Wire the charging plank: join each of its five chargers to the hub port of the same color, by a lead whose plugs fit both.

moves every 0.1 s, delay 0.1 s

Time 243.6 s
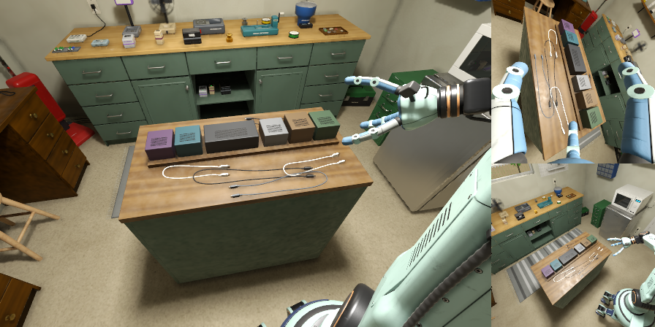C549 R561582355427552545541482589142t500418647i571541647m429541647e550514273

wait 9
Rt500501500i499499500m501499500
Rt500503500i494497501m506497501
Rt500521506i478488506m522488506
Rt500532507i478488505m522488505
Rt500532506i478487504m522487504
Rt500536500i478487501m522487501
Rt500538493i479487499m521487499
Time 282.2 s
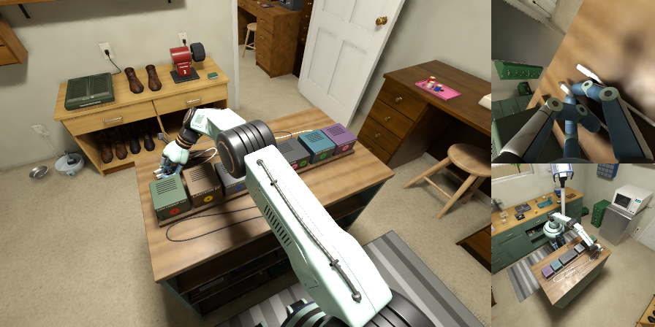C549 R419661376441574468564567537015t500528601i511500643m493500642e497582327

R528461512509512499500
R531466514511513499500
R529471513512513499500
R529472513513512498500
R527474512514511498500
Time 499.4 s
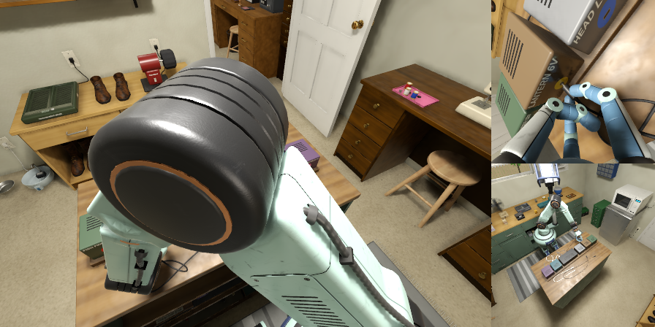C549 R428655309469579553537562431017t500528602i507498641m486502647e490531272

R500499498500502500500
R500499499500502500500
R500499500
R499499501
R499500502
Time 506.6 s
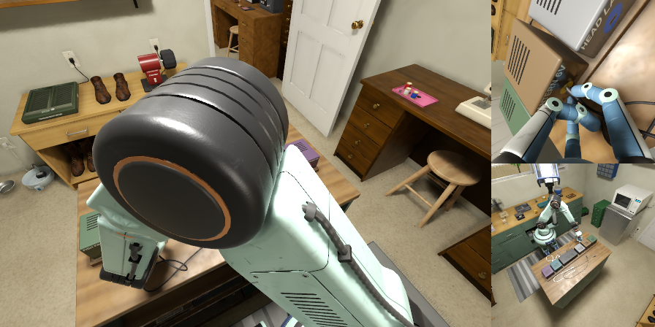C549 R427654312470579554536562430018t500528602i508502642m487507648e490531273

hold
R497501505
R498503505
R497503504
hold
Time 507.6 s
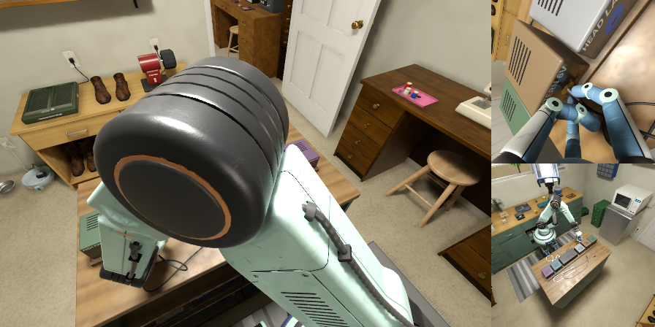C549 R427654312470579554536562430018t500528602i508501642m486507648e490531273

R498500501
hold
hold
R497499502
R496498503
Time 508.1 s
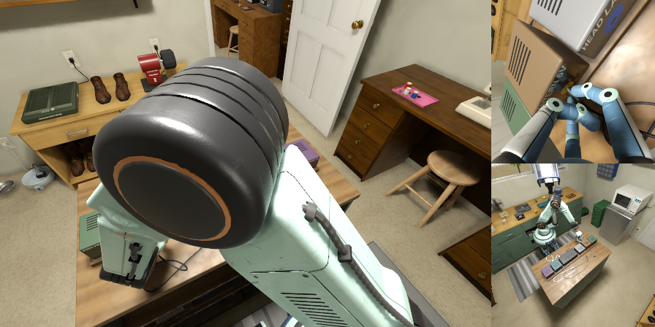C549 R427654312470579554536562430018t500528602i508501642m487507648e490531273

hold
R497499504
R498501505
R498503505
hold
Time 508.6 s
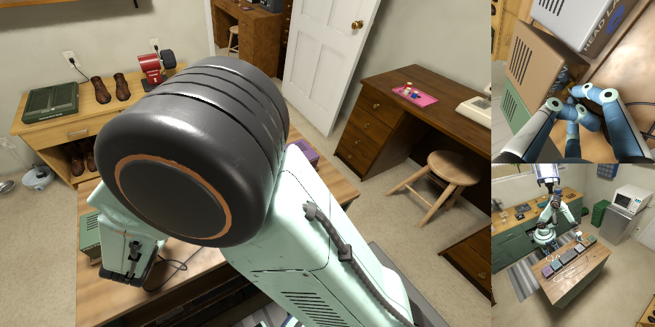C549 R427654312470579554536562430018t500528602i508502642m486507648e490531273

hold
R497499504
R496497504
hold
R496499504
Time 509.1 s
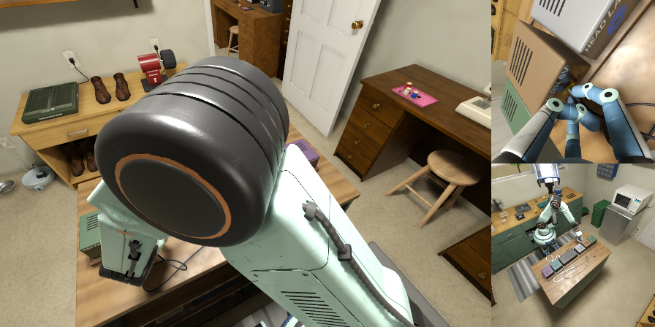C549 R426654313470579554536562430018t500528602i508502642m486508648e490531273

R497501504
R498503504
R498502504
R498500504
R498499502
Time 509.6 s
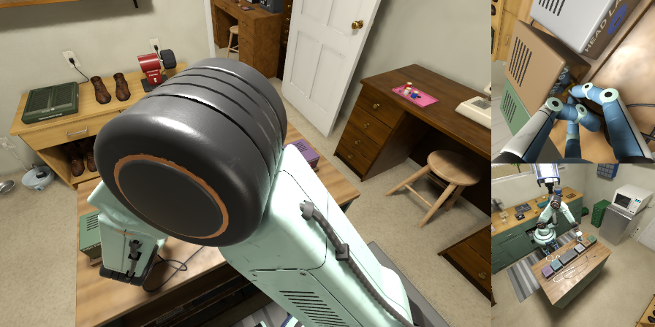C549 R426654313470579554536562430018t500528602i508502642m486507648e489531273

R499500500
hold
hold
hold
R499499500t500499501i490497494m510495495
R500499499
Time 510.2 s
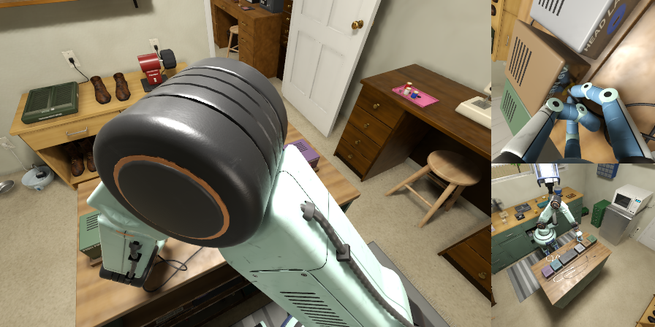C549 R427654312470579554536562430018t500528602i508501642m486506648e490531273

R500500499
Ri490498494
Rt500500499
Ri494500497m506498498
hold
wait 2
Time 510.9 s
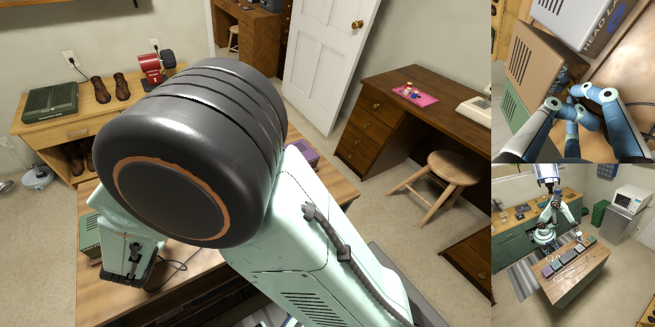C549 R427654312470579554536562430018t500527602i508500642m486506648e490531272

hold
Rt500499500i496500498m504499499
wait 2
R501501498t500502499m504498498
R501501497t500502500
R502501496m504499498
R502501496t500501501
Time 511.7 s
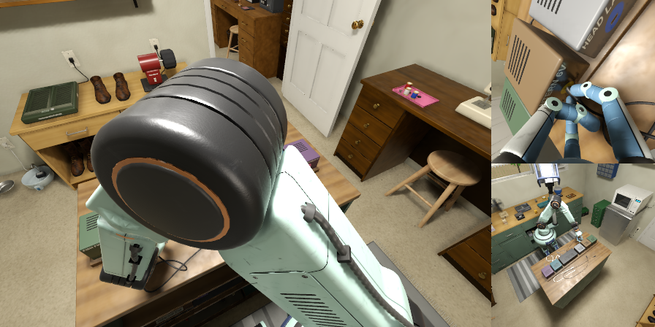C549 R427654311470578554536562430018t500528602i509499641m485505648e490531272

R502500496m504501499
R502500496
R503500496
R503500496
R502500496
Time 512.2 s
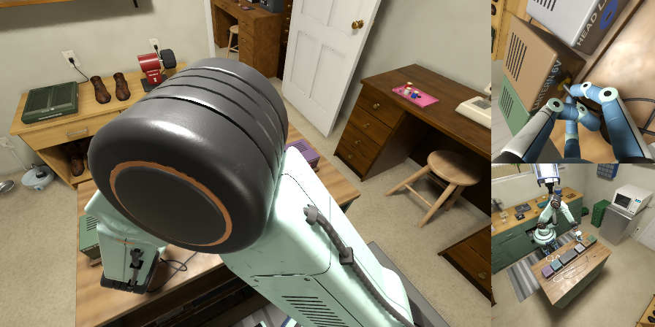C549 R428655309470578554536562430019t500529602i508499641m485505648e490531271

R502500496
hold
hold
Rm502499499
Ri498499499
Ri488497494m509496496
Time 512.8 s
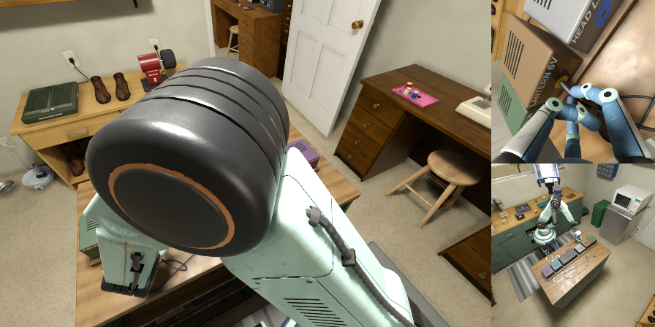C549 R429655308470579554536562430017t500529602i507500641m487506648e490531271

Ri482494486m516492490
Rt500500499i483494487
Rt500499498
Ri486495489m516496491
hold
R498499501500500500500t500500501m517497492
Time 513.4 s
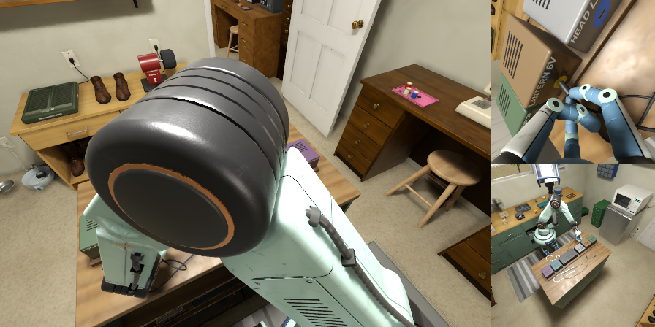C549 R429655308470579554536562430014t500528601i504499639m488503646e490531271

hold
hold
hold
R498501502
R498502504
R497499504
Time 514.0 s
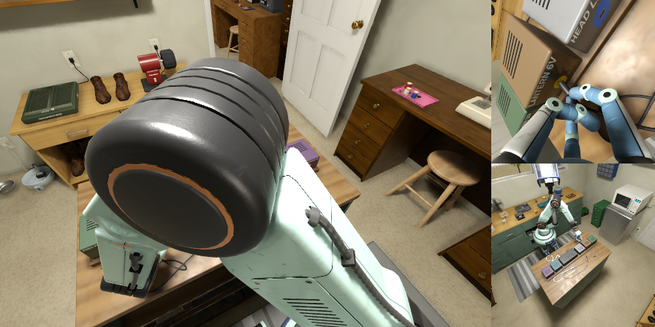C549 R429655308471579554536561430014t500528602i505499639m488503646e490531271

R496496505
hold
R496499504
R497503504
R497505505
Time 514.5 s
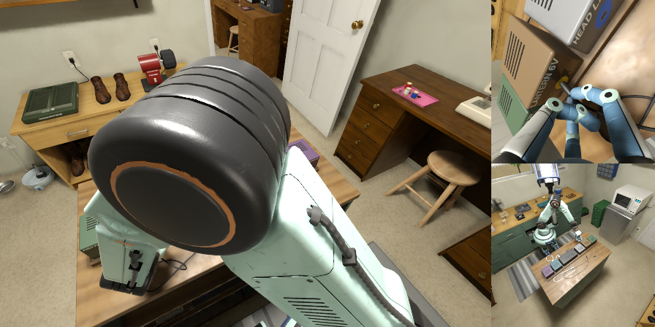C549 R428654309471579554536561430015t500528602i505502639m489505647e490531271

R497504505
hold
R497498504
R496496505
hold
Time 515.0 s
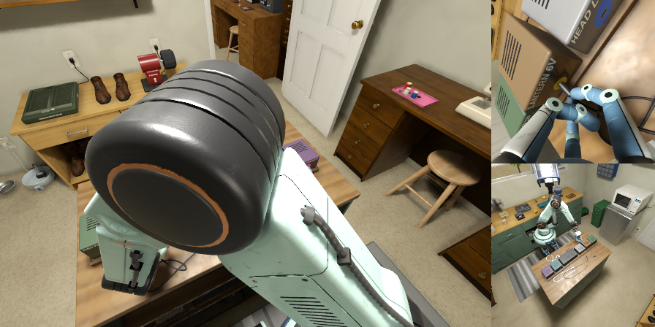C549 R428655309471579554536561430014t500528602i505502639m489505647e489531272

R497500504
R498501502
R499501501
hold
hold
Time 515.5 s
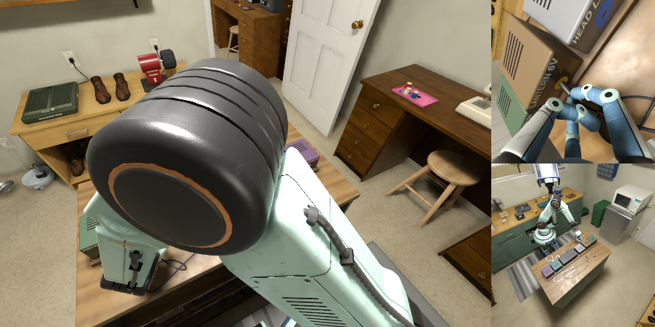C549 R428655309471579554536561430014t500528602i505501639m489505647e490531271

hold
R500500499
R501500496
hold
R500499498
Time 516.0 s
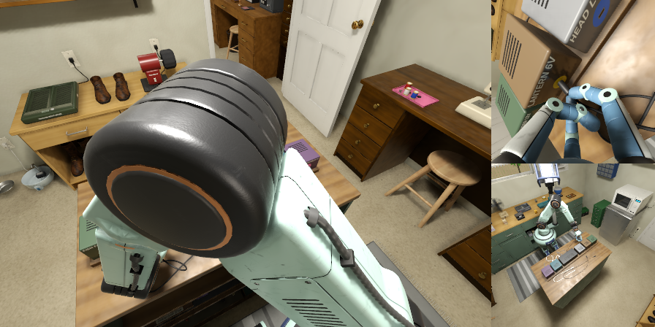C549 R429655308470579554536562430013t500528602i505498638m489502646e490531271

hold
hold
Rt500500499i512507504m491505499
Ri512507503
Rt500500501m491505499
Ri514509505m491506501
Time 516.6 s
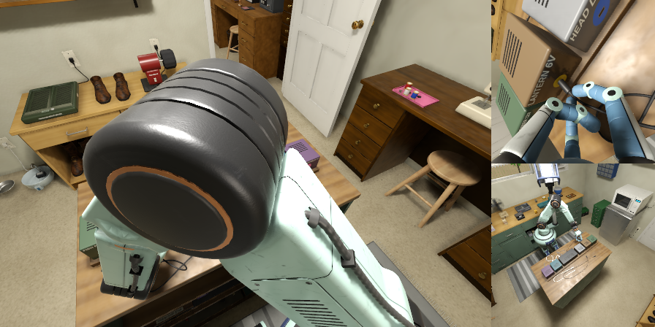C549 R429655307470579554536562430023t500528601i513503640m484506645e490531271

Ri507507505m497504501
Ri503505505m501502502
Ri498502503m503501501
hold
hold
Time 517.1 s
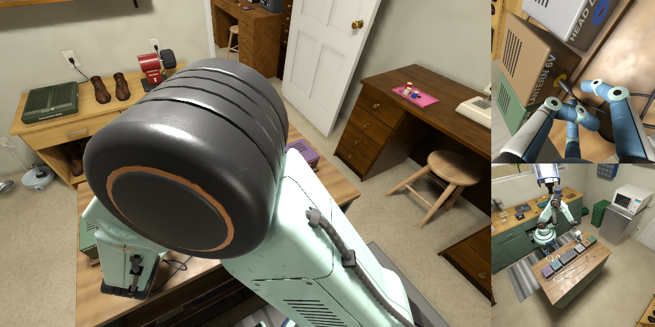C549 R429655307470579554536562430032t500528602i520511646m481510647e490531271

R507481492499496502500
R513460485498492504500i499500500
R515450492498492506500
R512450504498492507500
R509452513498492508500
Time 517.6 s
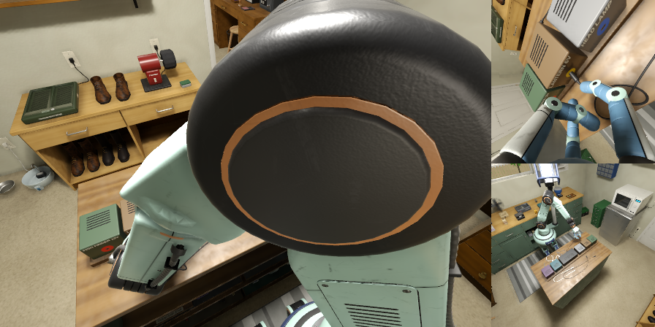C549 R434638304459577549538563432031t500528602i518510647m481511647e505521268

R509454518499493508500
R512458526500493506500
R515466534501494504500
R518479542501495502500
R520490547501495499500
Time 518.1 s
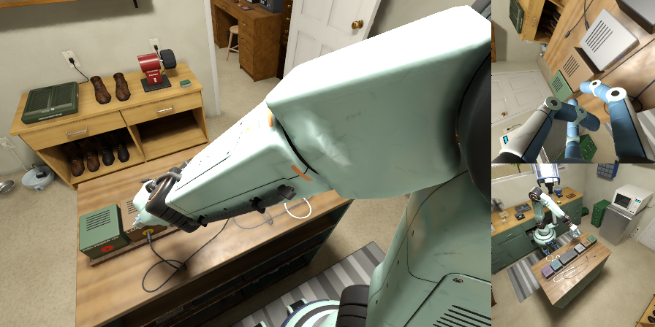C549 R440616318445572542540567437031t500528602i518510647m481511647e531513264

R521497549500494498500
R521499548500493498500
R522500549500492498500
R522500549501491498500
R522500549501490498500
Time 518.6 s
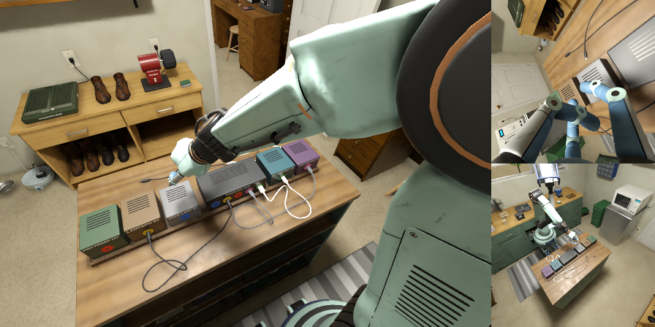C549 R452614344442574534551565444031t500528602i518510647m481511647e531514269

R522500549502488499500
R522501548502487500500
R522501548503487501500
R522500549504486501500
R521500548505485501500
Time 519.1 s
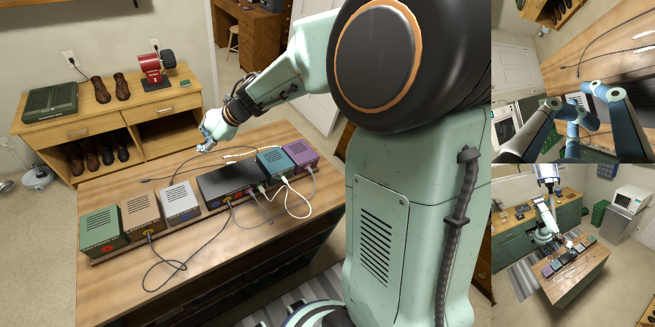C549 R464614371436574522563567461031t500528602i518510647m481511647e528520287

R522502549505484502500
R521505548506483502500
R520516544505483502500
R517528539504483502500
R513539531502483503500
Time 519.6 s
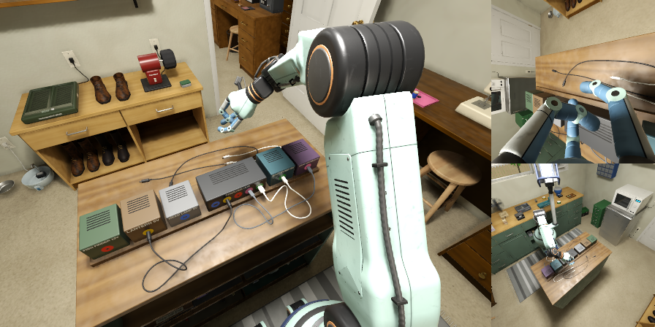C549 R475619396430571506570570489031t500528602i518510647m481511647e530536312

R509546522501483503500
R507548517501484502500
R507550515501485502500
R505552512501487503500
R503549509502489503500
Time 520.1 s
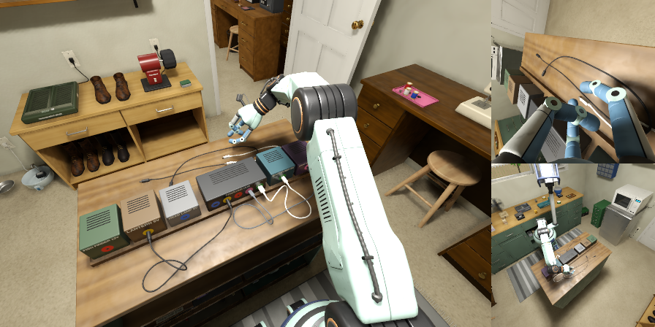C549 R480644407429568485567573512031t500528602i518510647m481511647e532567335

R502530504
R501510501
R500500500500500500500
hold
hold
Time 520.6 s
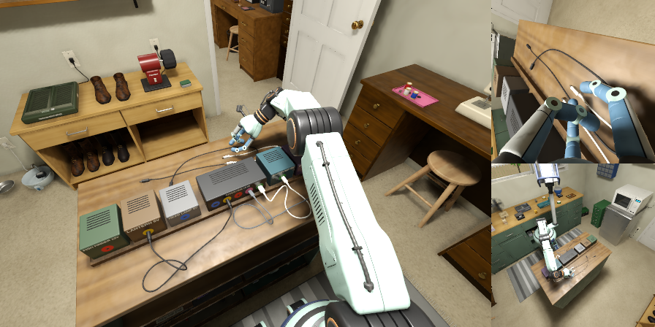C549 R481655409429567480565574518031t500528602i518510647m481511647e533583340

hold
hold
Ri497498500m504498500
hold
hold
hold
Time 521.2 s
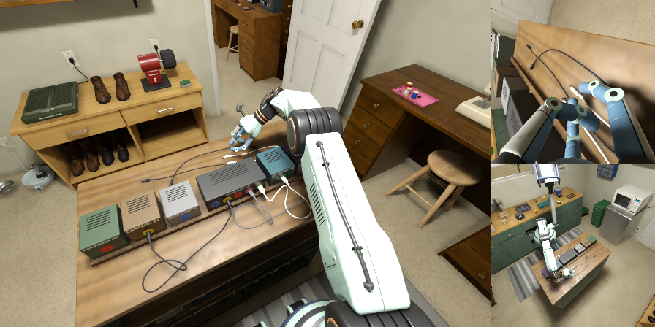C549 R481655409429567480565574518027t500528602i516509647m484509647e533583340

hold
hold
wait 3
R499501499
R499502497
R499502496500499500500
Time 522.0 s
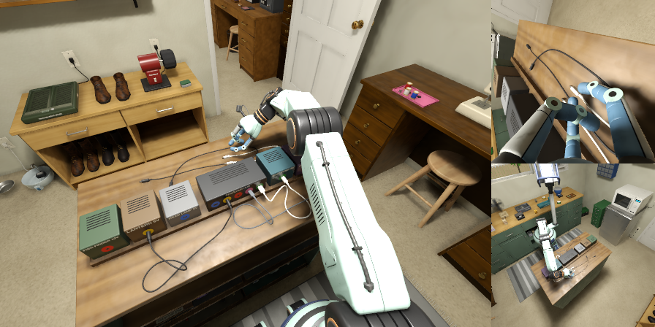C549 R481655408429567480565574518026t500528602i515509647m485509646e532583340

R498502496
R498502496500499500500
R499502496500499500500
R499503496500499500500
R498503496500499500500
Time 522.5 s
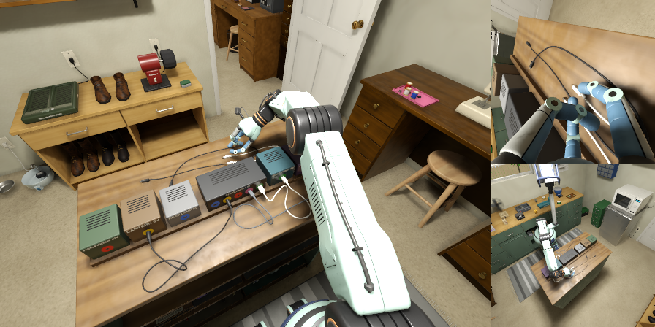C549 R480657406429567479564574519025t500528602i515509647m485509646e532582340

R498502496500499500500
R499503496500499500500
R499504496500499500500
R499504497500499500500
R499504498
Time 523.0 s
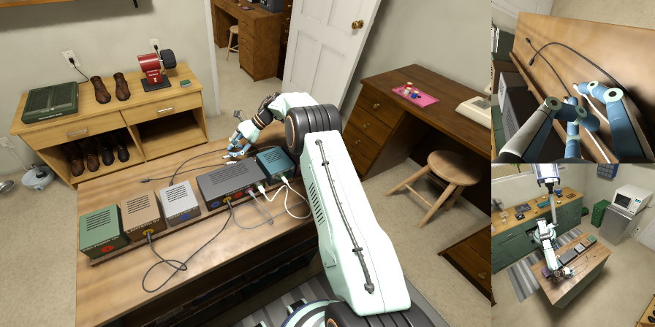C549 R479658404429567477564574521025t500528602i515509647m485509646e531581340

R499505498
R500505499
R500505499
R500505499
R499504499
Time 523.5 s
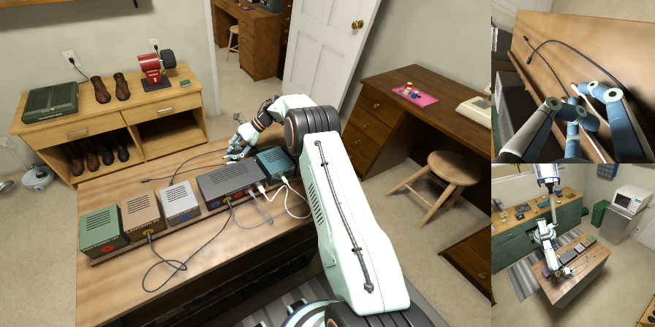C549 R479661403429567477564574521026t500528602i515509647m485509646e531582340

R498504500
R498504500
R498504499
R498504499
R498504499
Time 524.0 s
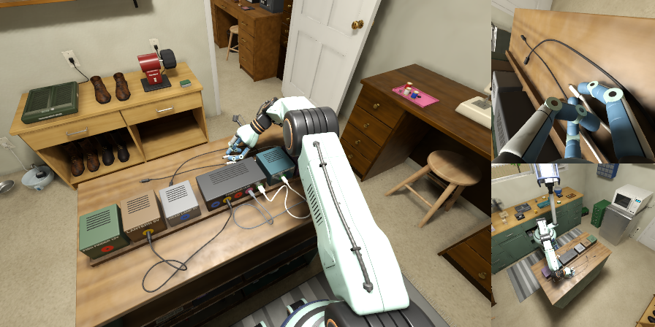C549 R478663403429567477564574521025t500528602i515509647m485509646e530583340

R498504499
R498504499
R500500500m499501500
Ri500503501m499502501
Ri500503501m498502501
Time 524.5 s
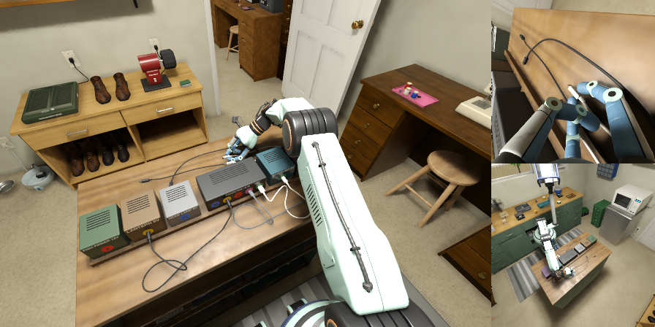C549 R477664403429567477564574521025t500528602i515508646m485508646e530584340

Rm499501501
Rm499501501
Ri500503501
hold
R500502500i501503500m499502500
R500503500
Ri501504500
Rm500503500
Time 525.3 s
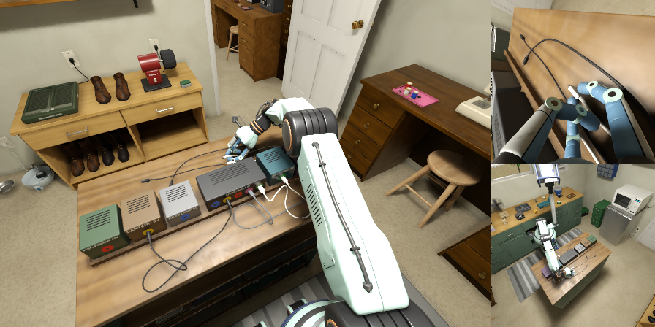C549 R477664403429567477564574521025t500528602i515508646m485508646e530584340

hold
hold
Ri488494497m512494497
Ri483491491m517491491
hold
